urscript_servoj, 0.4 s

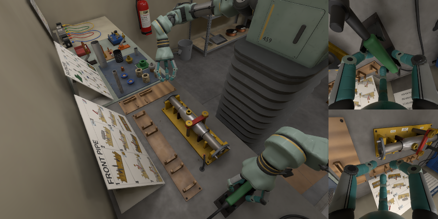R joints 34 69 -34 119 113 -87 7, 435 -303 167, 21 45 -87, 49 73 49, 34, tips 0 -25 147, 22 12 146, -22 13 147. L joints 80 52 -99 113 85 -82 0, 509 257 99, 27 1 -96, 0 100 1, 47, tips 0 31 147, 27 -17 147, -27 -16 147. Torso joints 485. Base. Camera 764 255 687, -30 -57 -76, -84 53 -7
servoj([0.5878, 1.1967, -0.5848, 2.0798, 1.9698, -1.5261, 0.1254]) # right
rq_move(193) # right
set_thumb([0.000, -0.025, 0.147]) # right
set_index([0.022, 0.012, 0.146]) # right
set_middle([-0.022, 0.013, 0.147]) # right
servoj([1.3925, 0.9153, -1.7329, 1.9636, 1.4920, -1.4375, 0.0025]) # left
rq_move(171) # left
set_thumb([0.000, 0.031, 0.147]) # left
set_index([0.027, -0.017, 0.147]) # left
set_middle([-0.027, -0.016, 0.147]) # left
set_torso([0.485])
set_base([0.000, 0.000, 0.0000])

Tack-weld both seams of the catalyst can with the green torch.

servoj([0.5445, 1.2322, -0.5580, 2.0712, 1.9721, -1.4646, 0.1157]) # right
set_middle([-0.022, 0.012, 0.147]) # right
servoj([1.3912, 0.9180, -1.7328, 1.9646, 1.4894, -1.4362, -0.0028]) # left
rq_move(172) # left
set_index([0.028, -0.012, 0.146]) # left
set_base([0.000, 0.000, 0.0002])
